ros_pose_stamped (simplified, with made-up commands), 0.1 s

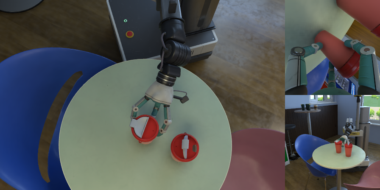R 299 720 771, 54 65 -54, 35 41 84, 69, tips 0 -38 146, 40 20 147, -41 20 147. Camera 370 913 1636, -9 -33 -94, -96 28 -1
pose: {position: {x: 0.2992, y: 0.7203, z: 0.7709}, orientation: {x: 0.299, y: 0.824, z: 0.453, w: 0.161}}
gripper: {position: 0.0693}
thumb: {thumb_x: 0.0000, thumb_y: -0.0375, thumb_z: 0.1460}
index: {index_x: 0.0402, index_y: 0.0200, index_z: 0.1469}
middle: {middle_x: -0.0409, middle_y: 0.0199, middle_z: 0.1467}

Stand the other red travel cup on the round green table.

pose: {position: {x: 0.2995, y: 0.7204, z: 0.7685}, orientation: {x: 0.300, y: 0.825, z: 0.450, w: 0.162}}
gripper: {position: 0.0558}
thumb: {thumb_x: 0.0000, thumb_y: -0.0392, thumb_z: 0.1465}
index: {index_x: 0.0356, index_y: 0.0204, index_z: 0.1467}
middle: {middle_x: -0.0363, middle_y: 0.0212, middle_z: 0.1465}
